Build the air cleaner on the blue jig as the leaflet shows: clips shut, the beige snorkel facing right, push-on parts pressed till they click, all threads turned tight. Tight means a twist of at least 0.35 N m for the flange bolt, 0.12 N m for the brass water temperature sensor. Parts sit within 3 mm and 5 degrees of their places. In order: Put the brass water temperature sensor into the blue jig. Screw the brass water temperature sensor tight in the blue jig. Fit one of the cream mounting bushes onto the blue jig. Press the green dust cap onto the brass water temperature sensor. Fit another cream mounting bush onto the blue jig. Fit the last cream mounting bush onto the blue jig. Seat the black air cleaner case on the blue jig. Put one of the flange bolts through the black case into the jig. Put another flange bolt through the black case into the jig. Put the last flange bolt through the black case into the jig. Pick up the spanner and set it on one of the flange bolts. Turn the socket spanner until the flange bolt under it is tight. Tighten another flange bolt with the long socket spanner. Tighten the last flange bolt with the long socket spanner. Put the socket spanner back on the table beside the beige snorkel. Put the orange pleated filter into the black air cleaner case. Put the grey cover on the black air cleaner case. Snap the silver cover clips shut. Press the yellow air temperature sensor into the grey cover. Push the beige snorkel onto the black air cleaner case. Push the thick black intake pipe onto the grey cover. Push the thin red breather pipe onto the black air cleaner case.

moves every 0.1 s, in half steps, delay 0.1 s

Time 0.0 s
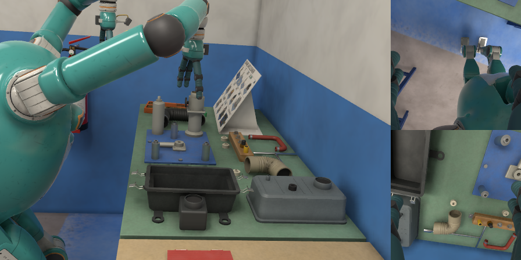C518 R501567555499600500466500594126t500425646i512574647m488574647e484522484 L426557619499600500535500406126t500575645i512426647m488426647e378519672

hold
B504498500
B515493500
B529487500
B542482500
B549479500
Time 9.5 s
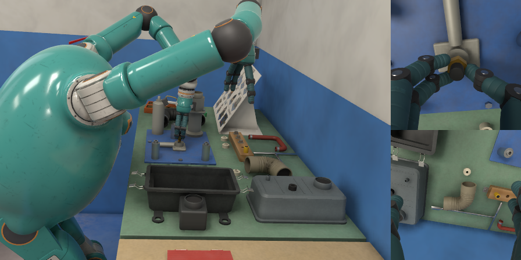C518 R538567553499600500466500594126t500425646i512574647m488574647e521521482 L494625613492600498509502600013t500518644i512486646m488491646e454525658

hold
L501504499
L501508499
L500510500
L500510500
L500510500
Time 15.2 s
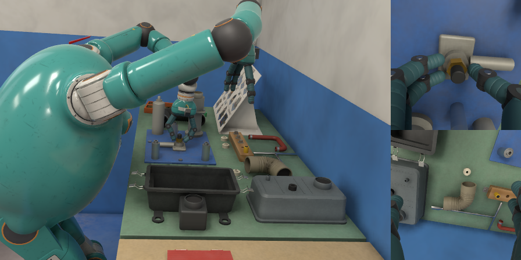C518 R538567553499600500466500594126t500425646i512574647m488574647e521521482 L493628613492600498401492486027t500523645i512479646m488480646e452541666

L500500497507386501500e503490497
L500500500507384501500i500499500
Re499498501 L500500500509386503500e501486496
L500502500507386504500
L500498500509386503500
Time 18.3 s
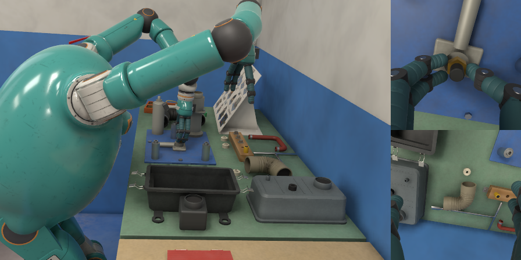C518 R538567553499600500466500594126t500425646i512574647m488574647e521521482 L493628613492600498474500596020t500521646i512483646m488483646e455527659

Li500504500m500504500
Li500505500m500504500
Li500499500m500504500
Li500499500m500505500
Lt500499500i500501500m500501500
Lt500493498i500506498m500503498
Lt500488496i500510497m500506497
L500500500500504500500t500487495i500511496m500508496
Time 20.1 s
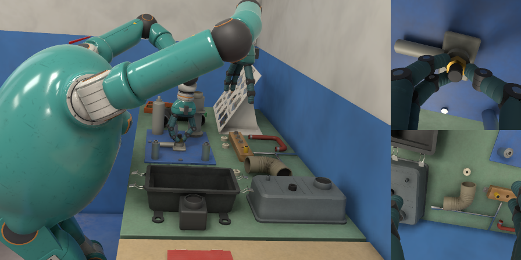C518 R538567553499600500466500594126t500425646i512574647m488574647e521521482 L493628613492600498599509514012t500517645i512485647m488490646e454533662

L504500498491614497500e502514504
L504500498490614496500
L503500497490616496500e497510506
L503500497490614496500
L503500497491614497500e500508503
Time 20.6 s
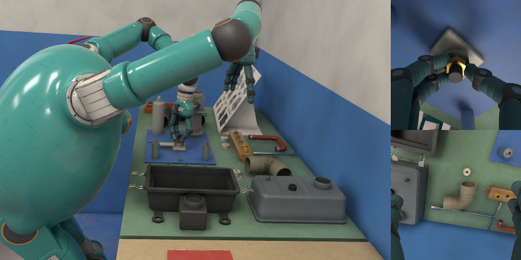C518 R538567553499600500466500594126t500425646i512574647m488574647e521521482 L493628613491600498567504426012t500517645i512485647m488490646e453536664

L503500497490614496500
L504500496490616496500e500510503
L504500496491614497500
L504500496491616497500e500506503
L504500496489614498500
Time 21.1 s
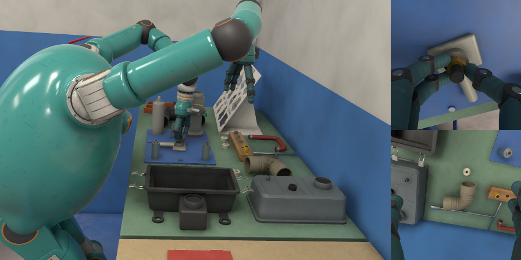C518 R538567553499600500466500594126t500425646i512574647m488574647e521521482 L493628614492600499457496410012t500518645i512486646m488490646e453539665

L503500494490614499500
L503500494490614499500e503506503
L501500496490616499500
L500498494491612497500
L500498494493576499500t500484493i500514494
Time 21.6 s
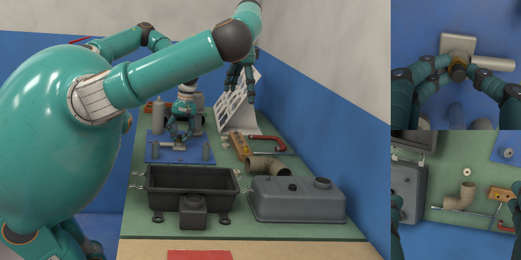C518 R538567553499600500466500594126t500425646i512574647m488574647e521521482 L493628614492600498400492494013t500519645i512487646m488491645e452541666

L498500496497530500500
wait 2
Lt500490496i500509497m500506498
L498498496t500498500i500502500m500501500
Lt500501500i500499500m500499500
Lt500502500i500498500m500497500
Lt500503499i500496499m500496499
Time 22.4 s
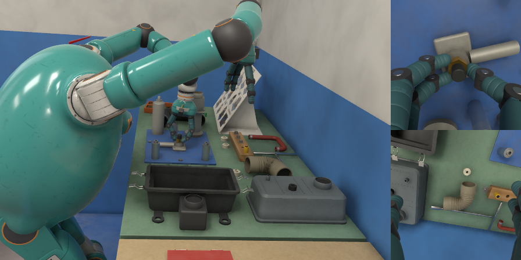C518 R538567553499600500466500594126t500425646i512574647m488574647e521521482 L494628614493600498402493518015t500520646i512486647m488491646e452542667

Lt500506499i500492499m500491500
Lt500505500i500493500m500487501
Lt500501500m500487501
L500500500501482501500m500493501e503494497
L500500500503438503500t500498500m500499500
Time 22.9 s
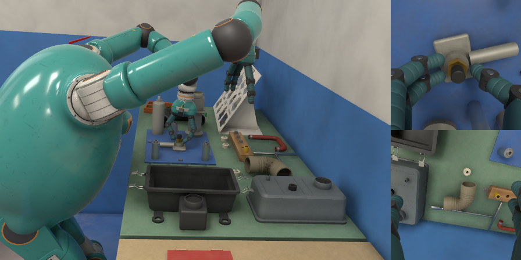C518 R538567553499600500466500594126t500425646i512574647m488574647e521521482 L493628613492600498402493518030t500526645i512479646m488480646e452542667

L499500499506402503500e503490497
L499500499509388503500
L500500500509388503500m500501500
L500502500509386503500e503492497
L500500500509386503500
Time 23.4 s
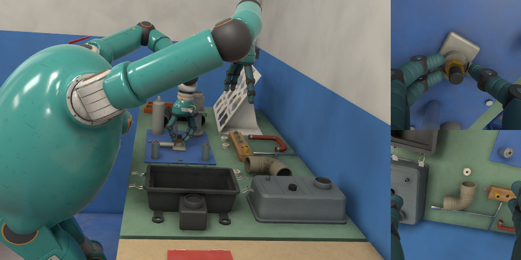C518 R538567553499600500466500594126t500425646i512574647m488574647e521521482 L493628613492600498421492439030t500524645i512478646m488477646e453540666

L501500499509384503500e504490496
L500502500507386501500
Re499498501 L500500500507386501500e500486494
L500500500509386503500
L501498499509386503500
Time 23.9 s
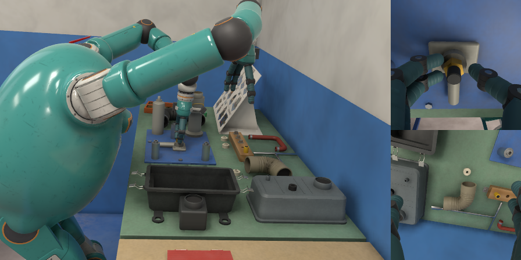C518 R538567553499600500466500594126t500425646i512574647m488574647e521521482 L493628613492600498505498400030t500524645i512478646m488477646e453538665

L501498499509386503500e504490493
L500500500509386503500
L500500500509386503500e503490494
L500500500509384503500
L501500501507386501500e503486491
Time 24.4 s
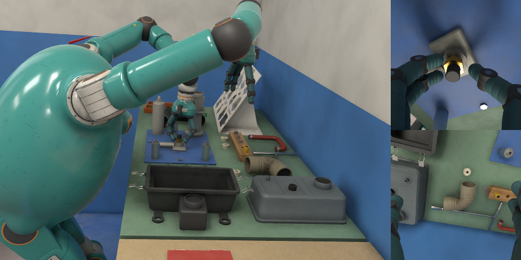C518 R538567553499600500466500594126t500425646i512574647m488574647e521521482 L493628613492600498590506457030t500524645i512478646m488477646e454535663

L501500501507388501500
L500500500507388504500
L500500500507386504500e504484490
L500500500509386503500
L500500500509386503500
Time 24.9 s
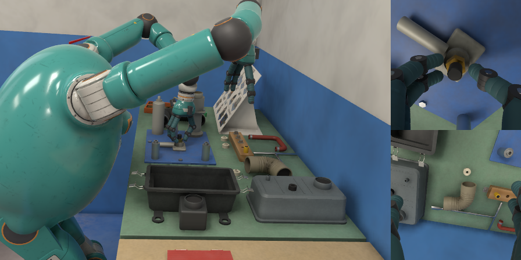C518 R538567553499600500466500594126t500425646i512574647m488574647e521521482 L493628613492600498574508567030t500524645i512478646m488477646e454531661

L499502501509384503500
L500500503509386503500e502482489
L500498500507404501500
L500500500504446501500
hold
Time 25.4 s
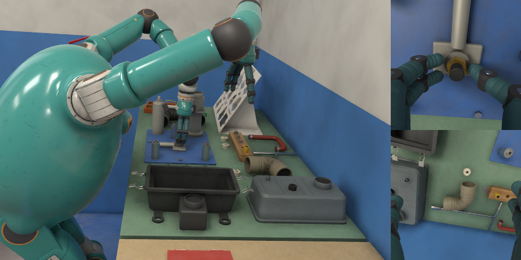C518 R538567553499600500466500594126t500425646i512574647m488574647e521521482 L494628613492600498481500598030t500524645i512478646m488477646e455527659

L500500500
hold
Lt500495500i500504500m500504500
hold
Li500504500m500504500
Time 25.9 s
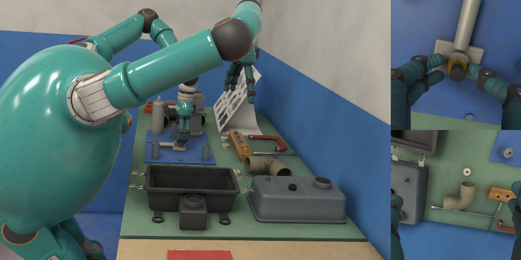C518 R538567553499600500466500594126t500425646i512574647m488574647e521521482 L493628613492600498475500597026t500522645i512479646m488479646e455527658

Lt500501500i500504500m500504500
Lt500501500i500504500m500504500
Li500504500m500504500
Li500504500m500504500
Li500504500m500504500
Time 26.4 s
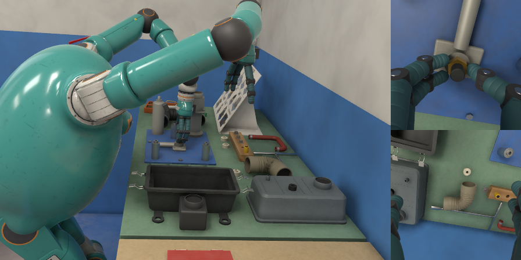C518 R538567553499600500466500594126t500425646i512574647m488574647e521521482 L493628613492600498475500597020t500522646i512485646m488484646e455527658

Li500499500m500504500
Li500499500m500504500
Li500501500m500499500
Lt500494498i500506498m500503498
Lt500490496i500509497m500506497
Lt500489496i500509497m500508497
L500500500499518499500t500489496i500510496m500508497
L501500499496560499500
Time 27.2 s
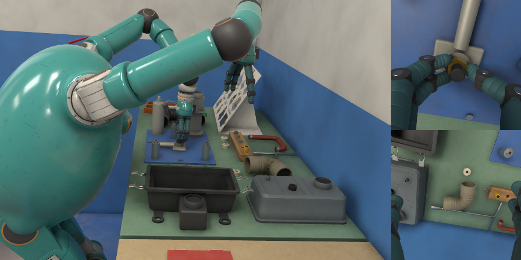C518 R538567553499600500466500594126t500425646i512574647m488574647e521521482 L493628613492600498476500597015t500519645i512487646m488489645e455527658

L501500499493598499500t500489496
L500500500491612497500t500488495i500510496e496514510
L503500500491614497500t500486495i500512496m500508497
L503500500491614497500t500485495i500514495m500510497
L503500500491612497500m500510496e499508504
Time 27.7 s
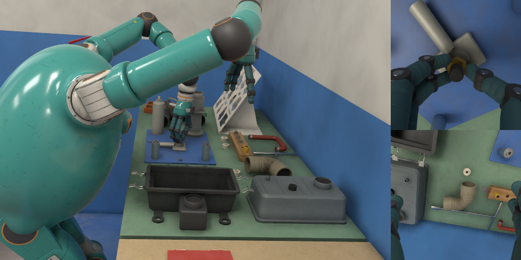C518 R538567553499600500466500594126t500425646i512574647m488574647e521521482 L493629613491600498564507577013t500518644i512486647m488489645e455531661

L501500499491612497500i500515494
L503500497493616496500
L503500497491614497500
L503500497491614497500e499512507
Re503504500 L503500497490614496500
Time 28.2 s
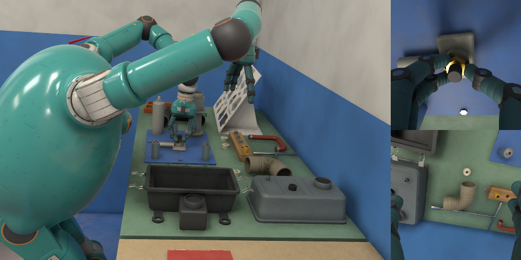C518 R538567553499600500466500594126t500425646i512574647m488574647e521521482 L493629613492600498599508492013t500517644i512486647m488489646e454535663

L503500497490616496500e497504503
L503500497491616497500i500517493m500513495
L503500497491616497500
L503500497491614497500
L503500497490614496500e497504503
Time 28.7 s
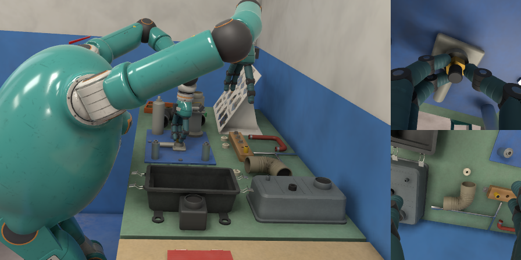C518 R538567553499600500466500594126t500425646i512574647m488574647e521522482 L493629613492600499540502408013t500517645i512486646m488489646e453537664

L503500497489614498500
L503500497491614497500
L503500497491616497500
L501500496490614499500e500506503
L501500496490614499500
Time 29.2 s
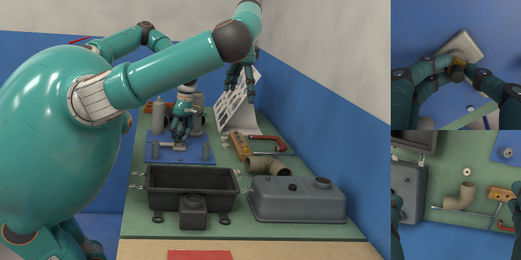C518 R538567553499600500466500594126t500425646i512574647m488574647e521522482 L493629614492600499431494428013t500518645i512487646m488490646e452540666

L501500496491614497500
L500500494490614499500t500484493i500514494m500511495e501506501
L500500494492598500500
L498500496494554500500
hold
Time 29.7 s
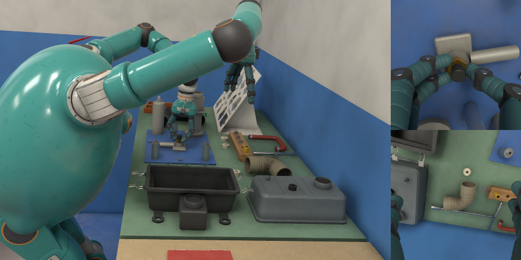C518 R538567553499600500466500594126t500425646i512574647m488574647e521522482 L493629614492600498401492511013t500519645i512488646m488490646e452542666

hold
Lt500486495i500512496m500508497
Lt500494498i500505499m500504499
Lt500501500i500499500m500499500
L498500496t500502500i500498500m500498500
Lt500503500i500497500m500497500
Lt500503500i500496500m500496500
Lt500505500i500492500m500489501
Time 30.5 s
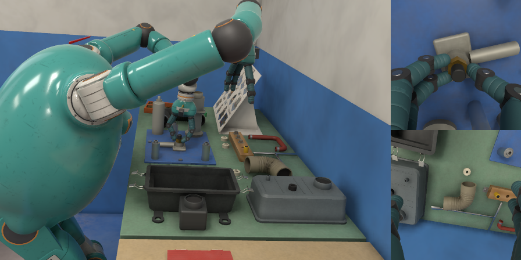C518 R538567553499600500466500594126t500425646i512574647m488574647e521522482 L494629614492600498402493518018t500522646i512485647m488488646e452542667

Lt500502500m500487501
Lm500488501
Lm500496500
L500500500500498500500m500501500
L500500500504462501500
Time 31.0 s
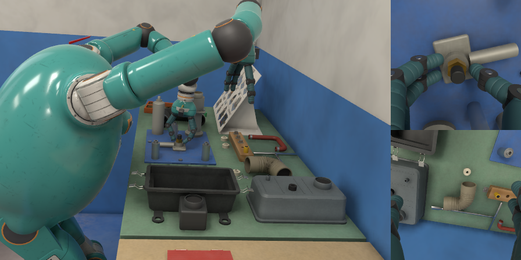C518 R538567553499600500466500594126t500425646i512574647m488574647e521522482 L493629613492600497402492518032t500525646i512477647m488475647e452542666

L500500500507416501500
L500500500507392501500e503490497
L499500499509386503500
L499500499509386503500
L500500500509386503500e503492497
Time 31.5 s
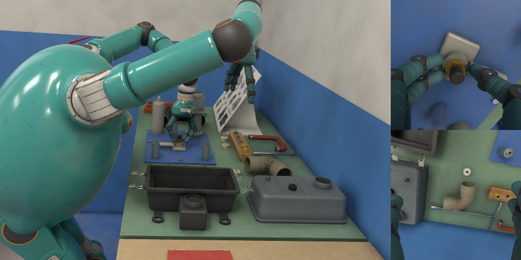C518 R538567553499600500466500594126t500425646i512574647m488574647e521521482 L493629613492600498415492447031t500525646i512477647m488477647e453540666

L500500500507386501500
L500500500507386501500e501486496
L500502500507386504500
L503498500509386503500
Re500504500 L500502500509386503500e503490494
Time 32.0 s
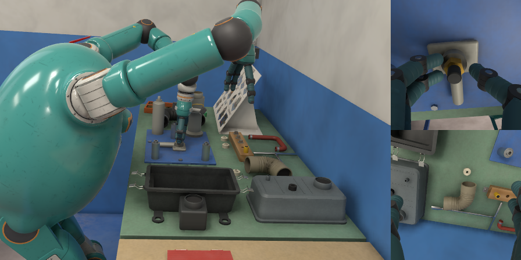C518 R538567553499600500466500594126t500425646i512574647m488574647e521520482 L493628613492600498506498400031t500525646i512477647m488477647e453538665

L501498499509386503500
L500498500509386503500
L501498501509386503500e503484491
L500502500507386501500
L501500499509386503500
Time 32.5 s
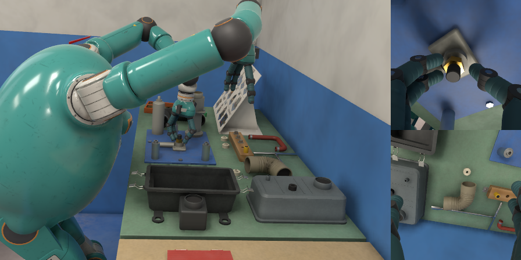C518 R538567553499600500466500594126t500425646i512574647m488574647e521521482 L493628613492600498585506448031t500525646i512477647m488477647e454535663

L500500500509386503500
L500500500509386503500e504490493
L500500500507388501500
L501500501507386501500e501486493
L499502501507386504500
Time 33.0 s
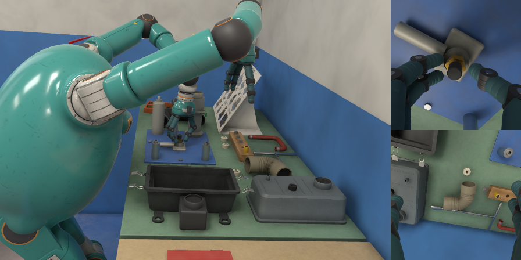C518 R538567553499600500466500594126t500425646i512574647m488574647e521521482 L494628613492600498581507559031t500525646i512477647m488477647e454532662

L500498500507386504500e502480489
L500500500509384503500
L500500500509390503500
L500500500506424503500
L501500501503470500500
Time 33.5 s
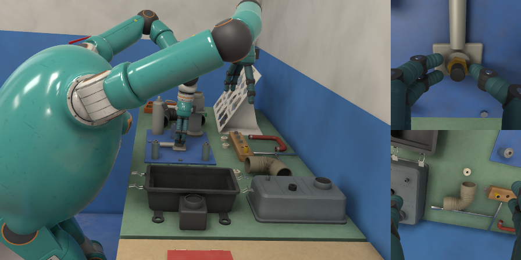C518 R538567553499600500466500594126t500425646i512574647m488574647e521521482 L493629613492600498497502600031t500525646i512477647m488477647e455528659

L499500501500494500500
hold
L500500500t500497500i500503500m500503500
Lt500494500i500505500m500505500
Li500505500m500505500
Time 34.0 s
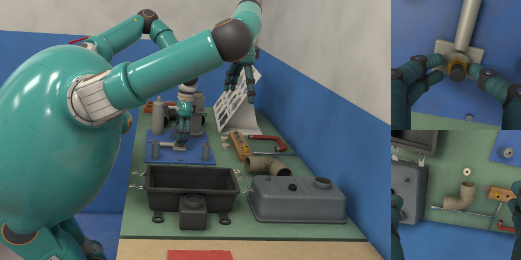C518 R538567553499600500466500594126t500425646i512574647m488574647e521521482 L493629613492600498474500597030t500525646i512477647m488477647e455528659

Lt500494500i500505500m500505500
Lt500499500i500505500m500505500
Lt500500499i500505500m500505500
Li500505500m500505500
Li500501500m500505500
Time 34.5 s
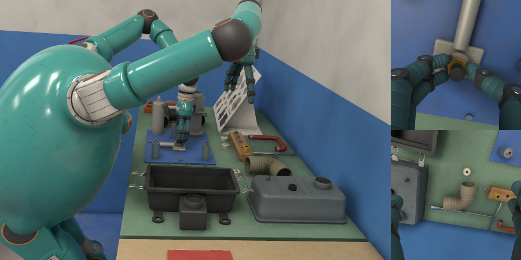C518 R538567553499600500466500594126t500425646i512574647m488574647e521521482 L493629613492600498475500597019t500521646i512484647m488485647e455528659

Lm500506500
Lt500493498i500505498m500504498
Lt500488496i500509496m500508496
Lt500486495i500510496m500509495
L500500500500502500500m500510496
L500500500499538499500m500511496
L500500500494584497500i500510497
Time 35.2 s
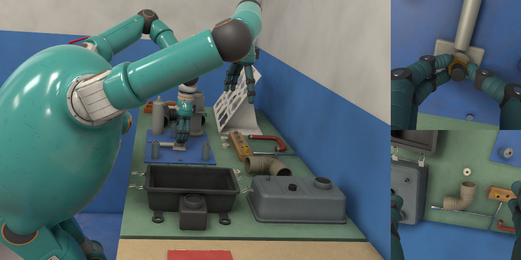C518 R538567553499600500466500594126t500425646i512574647m488574647e521521482 L493629613492600498475500597016t500520645i512487646m488487647e455528659

L501500499491608497500m500508497e499512507
L501500499491612497500t500486495i500512496m500509496
L501500499493614496500t500485494i500513495m500510496
L501500499493614496500t500484494i500514494m500511496e499514507
L503500500491614497500
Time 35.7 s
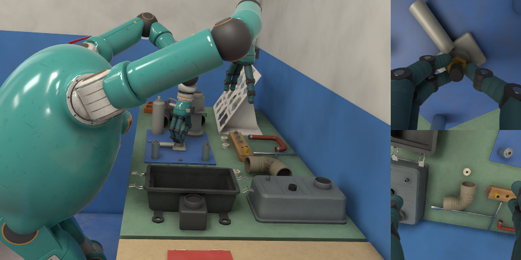C518 R538567553499600500466500594126t500425646i512574647m488574647e521521482 L493629613492600498563507577013t500518645i512487647m488489646e454532662

L504500498491614497500i500515494m500511495e500508503
L503500497491614497500
L503500497491614497500
L503500497491614497500e500508503
L503500497490616496500
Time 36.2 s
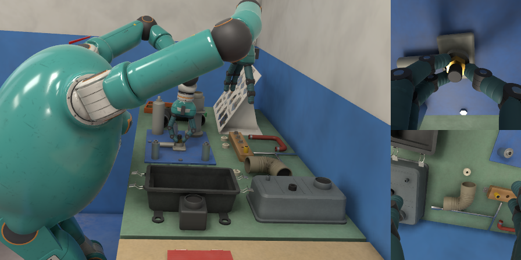C518 R538567553499600500466500594126t500425646i512574647m488574647e521521482 L493629613491600498598508482013t500517645i512486647m488489646e454535663

L503500497490616496500
L503500497490614496500e499508504
L503500497490616496500
L503500497490616496500
L503500497491614497500e499510504
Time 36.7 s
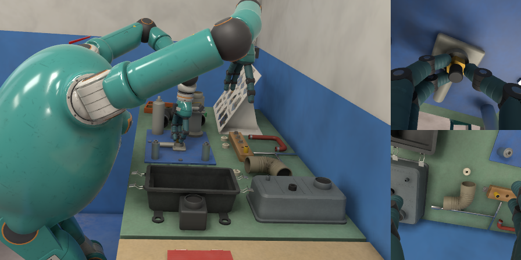C518 R538567553500600500466500594126t500425646i512574647m488574647e521521482 L493629613492600498530501405013t500517645i512487646m488489647e453537664

L504502496491616497500
L504502496490616499500e500506503
R500500500 L501500499501460501500
hold
hold
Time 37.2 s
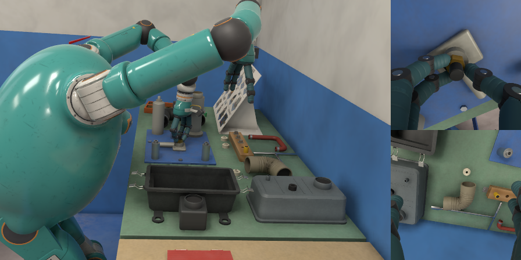C518 R538567553500600500466500594126t500425646i512574647m488574647e521521482 L492629614492600499448495414013t500518645i512486646m488490646e453539665

L499500499
L499500499500500500500t500484493i500513495m500513494
Lt500477489i500518492m500519491
Lt500471484i500522489m500523488
L499500499499502501500t500471484i500523489m500524488
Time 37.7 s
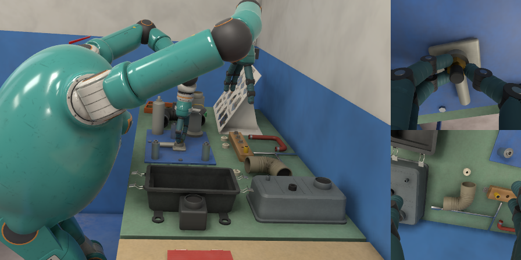C518 R538567553499600500466500594126t500425646i512574647m488574647e521521482 L493629614492600499484498401012t500518645i512488646m488488646e453539665

L499500499499508501500
L499500499499514501500i500524488
L499500499499516501500t500473486i500523489m500522489
L499500499499514501500
Lt500471484i500524488m500523488
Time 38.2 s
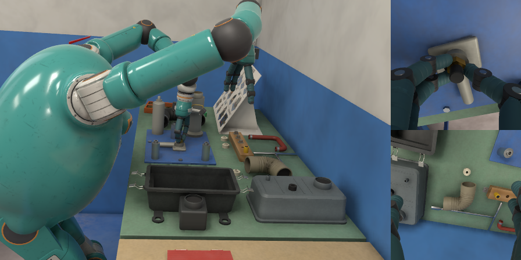C518 R538567553499600500466500594126t500425646i512574647m488574647e521521482 L493629614492600499477498403012t500517645i512488646m488489646e453539665

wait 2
Lt500483493i500514494m500513494
Lt500498500i500502500m500501500
Lt500501500i500499500m500499500
Lt500503500i500497500m500498500
Lt500504500i500497500m500497500
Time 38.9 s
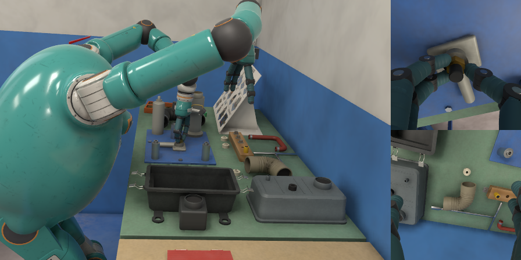C518 R538567553499600500466500594126t500425646i512574647m488574647e521521482 L493629614492600499473497404015t500519645i512486647m488487647e453539665

Lt500507500i500491500m500490500
Lt500507500i500488500m500486499
Lt500503500i500488500m500486499
Lt500501500i500494500m500494500
Li500499500m500499500
